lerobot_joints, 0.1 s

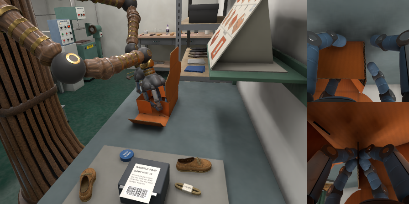R joints 8 48 -84 82 23 -96 62, 674 68 37, 35 -25 -90, 93 19 31, 7, tips 0 -13 177, 14 2 175, 2 14 178, -12 -1 173. L joints 56 83 -136 119 25 -52 47, 581 266 35, 43 -4 -90, -58 75 -31, 80, tips 0 46 178, 45 0 177, 0 -54 179, -43 0 177. Torso joints 472. Base. Camera 855 -794 500, -22 87 -44, 97 23 -4
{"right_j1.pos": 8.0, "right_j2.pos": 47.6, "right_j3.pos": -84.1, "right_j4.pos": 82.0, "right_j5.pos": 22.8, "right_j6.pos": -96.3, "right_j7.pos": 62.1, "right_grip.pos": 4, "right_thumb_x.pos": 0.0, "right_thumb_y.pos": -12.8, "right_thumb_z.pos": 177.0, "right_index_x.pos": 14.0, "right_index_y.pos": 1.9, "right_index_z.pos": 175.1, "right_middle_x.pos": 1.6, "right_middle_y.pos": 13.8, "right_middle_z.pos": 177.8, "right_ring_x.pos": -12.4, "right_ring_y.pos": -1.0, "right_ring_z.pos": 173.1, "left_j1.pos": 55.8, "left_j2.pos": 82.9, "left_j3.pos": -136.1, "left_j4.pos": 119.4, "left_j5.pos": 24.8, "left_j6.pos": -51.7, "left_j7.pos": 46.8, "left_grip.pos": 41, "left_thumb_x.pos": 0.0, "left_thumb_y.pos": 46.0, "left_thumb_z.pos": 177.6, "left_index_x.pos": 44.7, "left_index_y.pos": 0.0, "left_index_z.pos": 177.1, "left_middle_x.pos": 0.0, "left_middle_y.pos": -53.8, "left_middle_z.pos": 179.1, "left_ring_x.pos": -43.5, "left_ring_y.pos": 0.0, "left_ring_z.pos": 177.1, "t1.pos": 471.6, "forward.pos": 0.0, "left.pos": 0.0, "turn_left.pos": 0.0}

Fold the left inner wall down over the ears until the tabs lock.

{"right_j1.pos": 7.9, "right_j2.pos": 47.7, "right_j3.pos": -83.5, "right_j4.pos": 83.9, "right_j5.pos": 23.1, "right_j6.pos": -98.6, "right_j7.pos": 62.4, "right_grip.pos": 3, "right_thumb_x.pos": 0.0, "right_thumb_y.pos": -13.8, "right_thumb_z.pos": 177.0, "right_index_x.pos": 15.0, "right_index_y.pos": 1.9, "right_index_z.pos": 175.1, "right_middle_x.pos": 1.6, "right_middle_y.pos": 13.8, "right_middle_z.pos": 176.8, "right_ring_x.pos": -14.4, "right_ring_y.pos": -1.0, "right_ring_z.pos": 173.1, "left_j1.pos": 55.5, "left_j2.pos": 82.8, "left_j3.pos": -136.2, "left_j4.pos": 119.1, "left_j5.pos": 25.4, "left_j6.pos": -52.4, "left_j7.pos": 46.9, "left_grip.pos": 31, "left_thumb_x.pos": 0.0, "left_thumb_y.pos": 46.3, "left_thumb_z.pos": 177.8, "left_index_x.pos": 43.9, "left_index_y.pos": 0.1, "left_index_z.pos": 177.2, "left_middle_x.pos": 0.1, "left_middle_y.pos": -42.5, "left_middle_z.pos": 177.3, "left_ring_x.pos": -43.3, "left_ring_y.pos": -0.1, "left_ring_z.pos": 177.7, "t1.pos": 471.7, "forward.pos": -0.1, "left.pos": 0.1, "turn_left.pos": 0.0}
